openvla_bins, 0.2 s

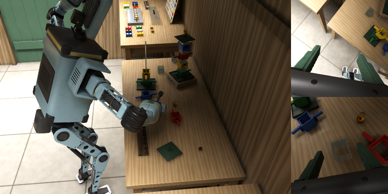R 81 64 1742, 18 5 98, 97 14 -18, 72. L -335 -563 1950, 40 57 72, 50 52 -69, 80. Base. Camera 1968, -1 -79 -61

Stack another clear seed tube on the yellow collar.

130 133 141 128 127 127 168 128 128 128 128 128 128 186 128 128 128
